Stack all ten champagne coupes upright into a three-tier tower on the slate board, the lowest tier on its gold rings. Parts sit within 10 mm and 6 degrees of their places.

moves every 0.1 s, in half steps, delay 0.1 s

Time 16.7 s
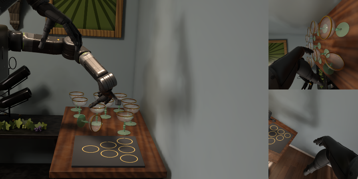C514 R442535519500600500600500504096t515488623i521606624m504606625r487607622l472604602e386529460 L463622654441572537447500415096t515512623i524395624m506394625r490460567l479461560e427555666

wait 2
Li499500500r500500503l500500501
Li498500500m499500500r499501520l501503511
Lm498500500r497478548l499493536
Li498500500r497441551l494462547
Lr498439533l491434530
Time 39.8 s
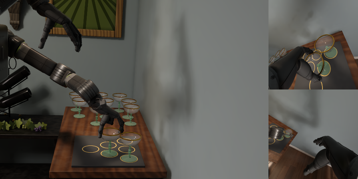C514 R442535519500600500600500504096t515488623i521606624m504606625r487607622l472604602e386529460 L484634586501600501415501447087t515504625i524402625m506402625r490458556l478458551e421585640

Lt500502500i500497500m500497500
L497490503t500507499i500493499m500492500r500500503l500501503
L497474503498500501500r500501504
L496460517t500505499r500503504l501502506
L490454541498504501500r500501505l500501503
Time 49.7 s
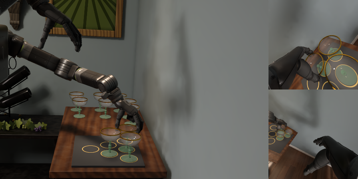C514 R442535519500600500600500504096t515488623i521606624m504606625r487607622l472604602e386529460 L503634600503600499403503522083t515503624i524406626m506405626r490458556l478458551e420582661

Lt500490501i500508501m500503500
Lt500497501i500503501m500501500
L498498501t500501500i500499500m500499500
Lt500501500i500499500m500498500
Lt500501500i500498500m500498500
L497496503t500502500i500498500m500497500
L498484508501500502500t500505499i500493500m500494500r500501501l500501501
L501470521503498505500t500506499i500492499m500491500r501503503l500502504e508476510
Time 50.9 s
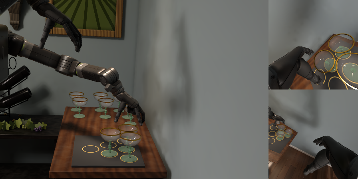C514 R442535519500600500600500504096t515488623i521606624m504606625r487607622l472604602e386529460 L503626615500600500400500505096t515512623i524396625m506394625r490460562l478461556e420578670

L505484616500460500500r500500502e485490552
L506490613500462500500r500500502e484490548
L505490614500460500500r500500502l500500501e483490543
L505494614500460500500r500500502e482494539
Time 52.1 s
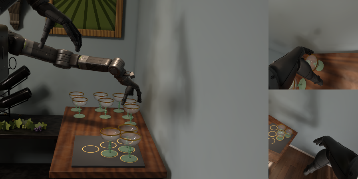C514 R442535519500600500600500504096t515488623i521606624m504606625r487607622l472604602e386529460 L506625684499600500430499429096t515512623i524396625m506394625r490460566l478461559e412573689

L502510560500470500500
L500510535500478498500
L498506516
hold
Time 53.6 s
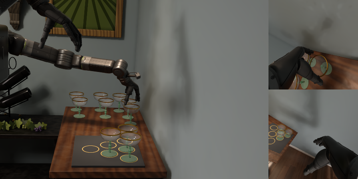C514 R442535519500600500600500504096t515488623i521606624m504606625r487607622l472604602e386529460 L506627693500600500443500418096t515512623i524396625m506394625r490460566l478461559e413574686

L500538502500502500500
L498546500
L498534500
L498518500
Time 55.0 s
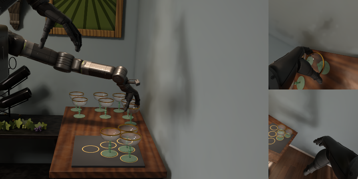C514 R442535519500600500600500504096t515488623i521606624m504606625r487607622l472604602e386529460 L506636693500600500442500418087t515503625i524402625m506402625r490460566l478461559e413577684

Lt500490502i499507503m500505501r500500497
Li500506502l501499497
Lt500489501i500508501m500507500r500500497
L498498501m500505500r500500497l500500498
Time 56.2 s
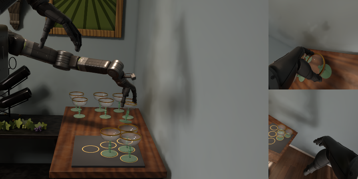C514 R442535519500600500600500504096t515488623i521606624m504606625r487607622l472604602e386529460 L500625673500600500437500422085t515504625i523404627m506404626r490459557l478459552e412576687

L464492393500508500500i500503500r500499499l500499499e509510480
L462494392500508500500e512508474
L462492392498508500500
L462492392498510501500i500502500r499498499
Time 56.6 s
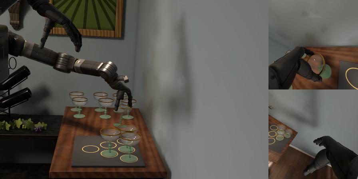C514 R442535519500600500600500504096t515488623i521606624m504606625r487607622l472604602e386529460 L494624651501600500433501426085t515504625i524404627m506404626r490458556l478458551e414578682

L462496392500510502500
L464496394500508500500
L464496394500508500500e520508445
L463498396500508500500e518504443
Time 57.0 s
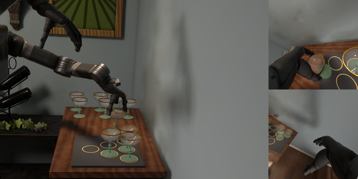C514 R442535519500600500600500504096t515488623i521606624m504606625r487607622l472604602e386529460 L487624629501600500428501430085t515504625i524404627m506404626r490457556l478458551e417581672

L466500403500510500500
L471504417500510502500
L478508445500508502500
L487510468
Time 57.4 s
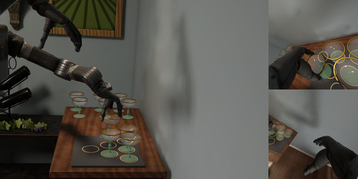C514 R442535518500600500600500504096t515488623i521606624m504606625r487607622l472604602e386529460 L482625611500600500424500435085t515504625i524404627m506404626r490457556l478458551e420583662

L495506488498502500500
L497502497
hold
hold
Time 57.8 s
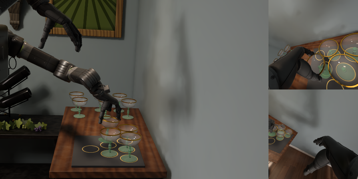C514 R442535519500600500600500504096t515488623i521606624m504606625r487607622l472604602e386529460 L481626609500600500423500436085t515504625i524404627m506404626r490457556l478458551e419584661

hold
hold
hold
L499496504
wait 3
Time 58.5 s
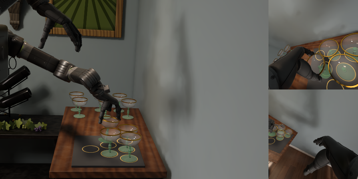C514 R442535519500600500600500504096t515488623i521606624m504606625r487607622l472604602e386529460 L481626610500600500423500436085t515504625i524404627m506404626r490457556l478458551e419584661

L497498503503500495500
L497498503507500487500
L495502503510500484500
L495504503510500484500
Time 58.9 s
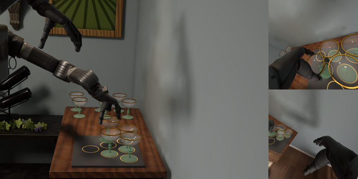C514 R442535519500600500600500504096t515488623i521606624m504606625r487607622l472604602e386529460 L481626610507600504424508436085t515503625i524404627m506404626r490457556l478458551e419585661

L497508503507500489500
L498510501504500493500
L498512501
L498514501
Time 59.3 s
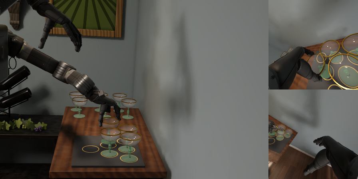C514 R442535519500600500600500504096t515488623i521606624m504606625r487607622l472604602e386529460 L481629610513599508424515436085t515504625i524404627m506404626r490457556l478458551e418586661

L500514502
L498514501
L498508501e502498500
L498504501
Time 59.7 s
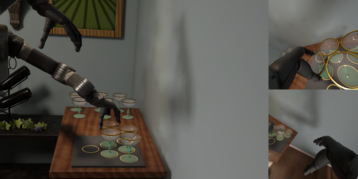C514 R442535519500600500600500504096t515488623i521606624m504606625r487607622l472604602e386529460 L481632610512599508424515436085t515504625i524404627m506404626r490457556l478458551e418587660

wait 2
Lt501491501i500499499m500503500
Lt500497501i500501500m500501500
Lt500501500i500499500m500499500
Lt500501500m500498500
Lt501500500i500498499m500497500
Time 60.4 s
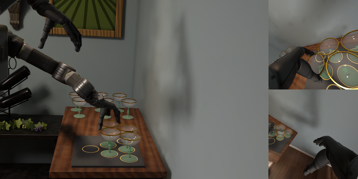C514 R442535519500600500600500504096t515488623i521606624m504606625r487607622l472604602e386529460 L481632610512599508424515436089t514506625i524403627m506402626r490457556l478458551e418587661

L500496502t501501500m500497500
L499484506t501503499m500496500
L501468515i500498499
L507454541497500503500i500496499
L515448572497500505500t500501500m500498500r500501501l500500501
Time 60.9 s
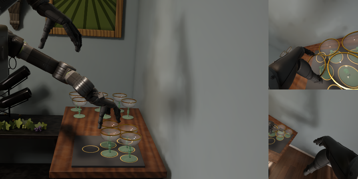C514 R442535519500600500600500504096t515488623i521606624m504606625r487607622l472604602e386529460 L481628612512599508424514437092t515509624i523406628m506398626r490457556l478458551e418585664

L520456595494500509500
L521468608494500509500t500501500i500494499m500497500r500501502l500500502e483472578
L523482610496500509500t500501499i500493498m500497499r500502506l501502504e480472575
L522486612496500509500t500502499i500493498e477476570
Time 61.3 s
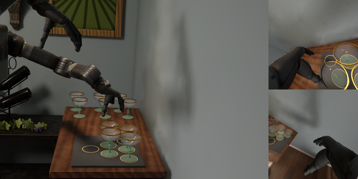C514 R442535519500600500600500504096t515488623i521606624m504606625r487607622l472604602e386529460 L485621631507600504424507436096t515510624i524401626m506396626r490458557l478458552e415579679

L522494612494500509500r500501503l501502505e472482563
L523496610494500507500i500498499r500500502e472482557
L523498610497500505500t500501500r500500502l501501503
L520502612l500500502
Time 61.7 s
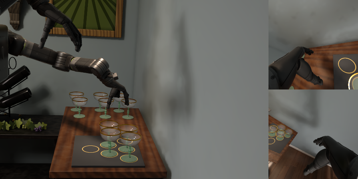C514 R442535519500600500600500504096t515488623i521606624m504606625r487607622l472604602e386529460 L489620653501600500423500436096t515512623i523397625m506394625r490459562l478460558e409576691

L520502612i500497499r500500502
L521504610r500500502l500500501
L523504610r500500502
L522506612e481486528
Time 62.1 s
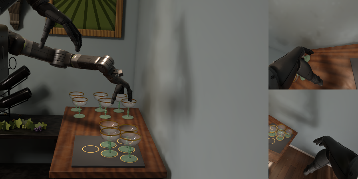C514 R442535519500600500600500504096t515488623i521606624m504606625r487607622l472604602e386529460 L494621676500600500423499436096t515512623i523397625m506394625r490460565l478461559e403574698

L521506610e486484523
L521506610
L521508610
L521508608
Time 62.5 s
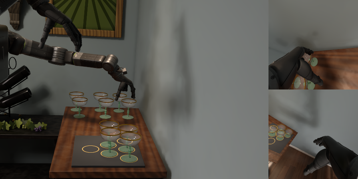C514 R442535519500600500600500504096t515488623i521606624m504606625r487607622l472604602e386529460 L498623699499600500423499436096t515512623i523396625m506394625r490460566l478461560e401572701

L520510597
L517512582
L511514556
L507512532
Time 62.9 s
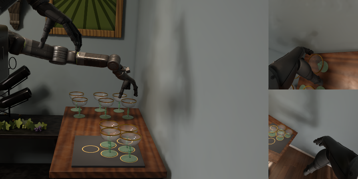C514 R442535519500600500600500504096t515488623i521606624m504606625r487607622l472604602e386529460 L501626718500600499423499436096t515512623i523396625m506394625r490460566l478461560e404571699

L501506513
hold
hold
hold
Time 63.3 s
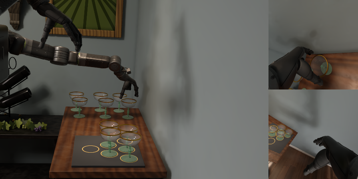C514 R442535519500600500600500504096t515488623i521606624m504606625r487607622l472604602e386529460 L502627721500600500423500436096t515512623i523396625m506394625r490460566l478461560e404571699

hold
L499498498
hold
L499498498
hold
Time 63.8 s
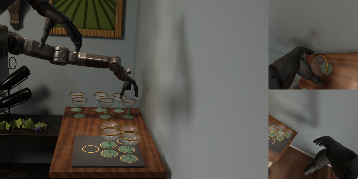C514 R442535519500600500600500504096t515488623i521606624m504606625r487607622l472604602e386529460 L502627720500600500423500436096t515512623i523396625m506394625r490460566l478461560e404571699

hold
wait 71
L498516500
L500534500
L500542500
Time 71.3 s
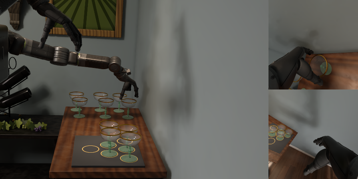C514 R442535519500600500600500504096t515488623i521606624m504606625r487607622l472604602e386529460 L502631720500600500423500436096t515512623i523396625m506394625r490460566l478461560e405573698

L500532500
L499518498
hold
L498498500
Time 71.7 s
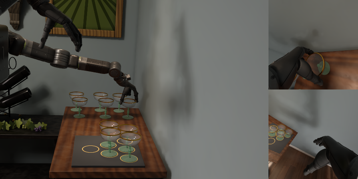C514 R442535519500600500600500504096t515488623i521606624m504606625r487607622l472604602e386529460 L502636720500600500423500436096t515512623i523396625m506394625r490460566l478461560e405575696

hold
hold
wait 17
Lt500490501i500504500m500505500
L498498500t500485501i500510500m500511500
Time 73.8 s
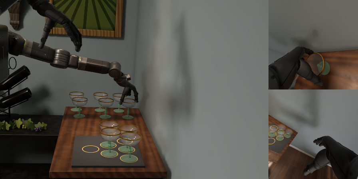C514 R442535519500600500600500504096t515488623i521606624m504606625r487607622l472604602e386529460 L502636720500600500423500436096t515512623i523396625m506394625r490460566l478461560e405575696

Lt500489501i500507500m500512500
Lt500498501i500497499m500500501
L498498500t500494502i500497501m500499501r500500499l501500499
Lt500487502i500501501m500502500r500500497l501500497
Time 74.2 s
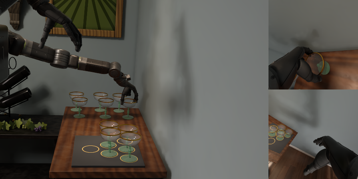C514 R442535519500600500600500504096t515488623i521606624m504606625r487607622l472604602e386529460 L502636720500600500423500436088t515504624i523400625m506401626r490460566l478461560e406575696

Lt500485502i500506502m500505500
Li500507502m500505500r500500497
Lt501486501r500500497l501500498
L498496501l501500498
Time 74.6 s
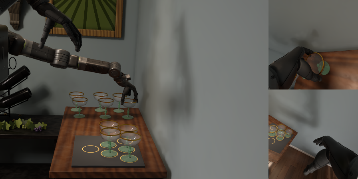C514 R442535519500600500600500504096t515488623i521606624m504606625r487607622l472604602e386529460 L502636720500600500423500436086t515501625i524399626m506402626r490460563l479461557e405575696

L498484500r500500497l500500498
L499470496l500500498
L497456477500510498500i499506501m500505500r500499497l500500498e488480524
L495450452500520500500e484484525
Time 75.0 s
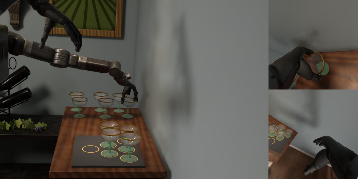C514 R442535519500600500600500504096t515488623i521606624m504606625r487607622l472604602e386529460 L502632720500600500423500436085t515500625i524399626m506402626r490460559l479461554e404573698

L492458422500530500500t501488501r500499498l500499498e482488524
L494470400500534500500
L494484389500536500500
L495490386500536500500m500506500r500499499l500499499
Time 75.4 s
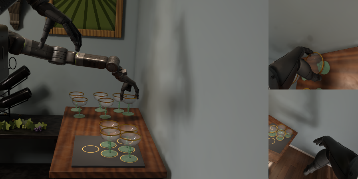C514 R442535519500600500600500504096t515488623i521606624m504606625r487607622l472604602e386529460 L502625703500600501411501454084t515500625i524400626m506402626r490459557l479460552e401572701

L494494387500536500500t500487500i499505501m500508500
L494492389500536500500
L492492389498536500500r499499499
L492492387498536500500e514502483
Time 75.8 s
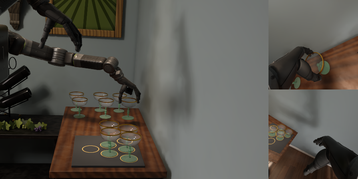C514 R442535519500600500600500504096t515488623i521606624m504606625r487607622l472604602e386529460 L501625680500600501403501478084t515500625i523401626m506402626r490458556l478459551e402574699

L493494387498536500500e522500479
L494492389500536500500
L492496389500536500500
L494496389500536500500
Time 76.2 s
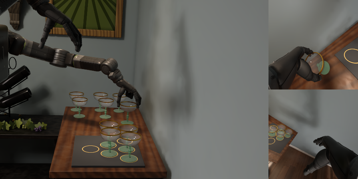C514 R442535519500600500600500504096t515488623i521606624m504606625r487607622l472604602e386529460 L501624657501600500400501503084t515500625i523401626m506402626r490457556l478459551e407575694

L494498389500536500500
L494498391500538500500
L493500402498536500500
L494504416498534500500
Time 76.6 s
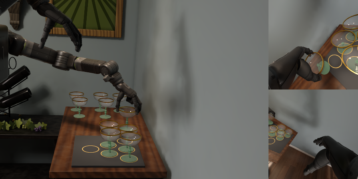C514 R442535519500600500600500504096t515488623i521606624m504606625r487607622l472604602e386529460 L500624635500600501404500529084t515500625i523401626m506402626r490457556l478459551e413576685

L495508443500528500500e517500471
L496508466500520500500e511498482
L499504487498510500500
hold
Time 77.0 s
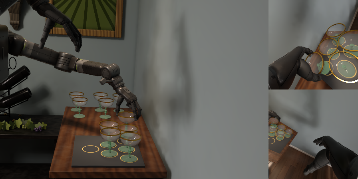C514 R442535519500600500600500504096t515488623i521606624m504606625r487607622l472604602e386529460 L500626624500600501411500545084t515500625i523401626m506402626r490457556l478459551e415577681

hold
hold
hold
hold
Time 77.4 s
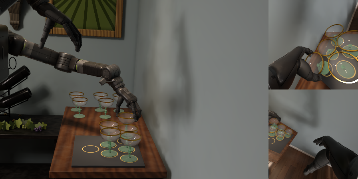C514 R442535519500600500600500504096t515488623i521606624m504606625r487607622l472604602e386529460 L500626624500600500411500546084t515500625i523401626m506402626r490457556l478459551e415577681

L497496503
L497496505
hold
hold
hold
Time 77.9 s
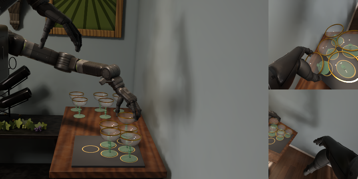C514 R442535519500600500600500504096t515488623i521606624m504606625r487607622l472604602e386529460 L500626624500600500411500546084t515500625i523401626m506402626r490457556l478459551e415577682

L498512501502500499500
L495524503502502499500t499487501m501507500
L495530503
L497526503
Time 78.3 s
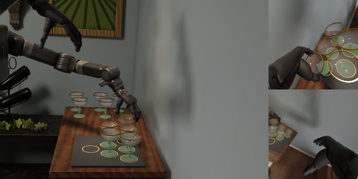C514 R442535519500600500600500504096t515488623i521606624m504606625r487607622l472604602e386529460 L500630624501600501412500547084t515500625i523401626m506402626r490457556l478459551e414579681

L498520501
L498512501
L500504502
hold
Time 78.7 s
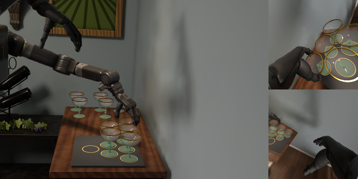C514 R442535519500600500600500504096t515488623i521606624m504606625r487607622l472604602e386529460 L500633624501600501412501547084t514500625i523401626m506402625r490457556l478459551e414580680

hold
Lt500490501i500503501m500505500
L498502501t500497500i500501500m500502500
Lt500501500i500499500m500499500
Lt500501500i500499500m500499500
Lt500501500i500498500m500498500
